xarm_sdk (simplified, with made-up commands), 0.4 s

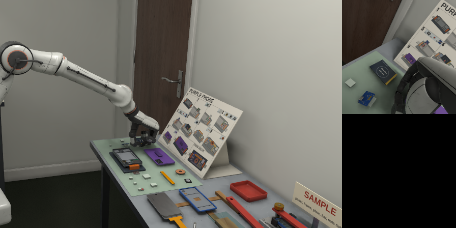R 758 -40 796, 1 7 -100, 100 -6 0, 0, tips 24 53 155, 26 80 156, 9 61 95, -14 58 85, -30 58 76. Base. Camera -102 -1286 1395, 61 75 -28, 79 -61 8
arm.set_servo_cartesian([757.6, -40.3, 795.5, 179.9, -4.1, 86.7])
arm.set_gripper_position(0)
arm.move_thumb(24.2, 52.6, 154.9)
arm.move_index(25.8, 80.1, 156.4)
arm.move_middle(9.2, 61.0, 94.8)
arm.move_ring(-13.7, 57.8, 84.6)
arm.move_little(-30.4, 57.6, 76.4)
base.move(0.0, 0.0, 0.0)

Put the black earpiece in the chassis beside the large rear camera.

arm.set_servo_cartesian([757.5, -40.8, 800.4, 180.0, -4.0, 86.7])
arm.move_thumb(24.7, 55.9, 152.5)
arm.move_index(26.4, 77.0, 154.5)
arm.move_middle(9.2, 63.3, 91.6)
arm.move_ring(-13.9, 60.1, 81.5)
arm.move_little(-30.3, 58.4, 73.8)
base.move(-0.1, 0.1, 0.0)
